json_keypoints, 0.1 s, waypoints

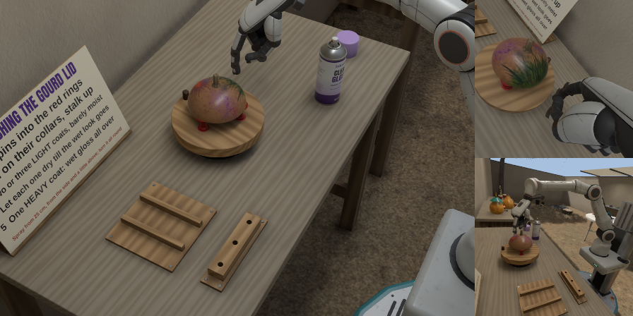R 682 -184 942, -26 -8 -96, 91 32 -27, 0, tips 46 111 134, 41 155 172, 8 57 91, -14 53 84, -31 53 77. Base. Camera 167 902 1920, 33 -58 -74, -87 -49 0
{"arm": {"points": [713.4, -174.6, 1056.9, 672.8, -187.4, 944.3, 690.9, -180.9, 938.8], "thumb": [46.4, 111.1, 134.1], "index": [40.5, 155.3, 172.2], "middle": [7.8, 57.0, 90.9], "ring": [-13.6, 53.3, 83.7], "little": [-31.2, 53.3, 77.4]}, "base": [0.0, 0.0, 0.000]}

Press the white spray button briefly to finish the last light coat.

{"arm": {"points": [711.2, -192.0, 1081.3, 671.8, -204.9, 968.3, 690.0, -198.6, 963.0], "index": [40.5, 156.0, 172.7], "middle": [7.7, 57.1, 90.8], "ring": [-13.6, 53.4, 83.9], "little": [-31.0, 53.3, 77.4]}, "base": [-0.4, 0.0, 0.000]}
